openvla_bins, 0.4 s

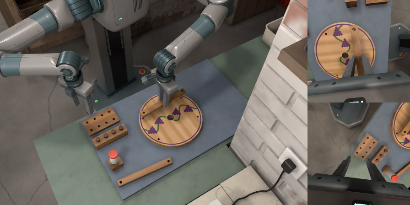R -285 19 1257, 1 58 82, 85 43 -31, 64. L 44 -4 1362, 0 58 82, -56 -67 48, 25. Base. Camera 1966, -1 -58 -81

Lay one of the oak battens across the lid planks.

128 128 128 128 128 128 127 127 136 138 128 129 128 28 128 128 128
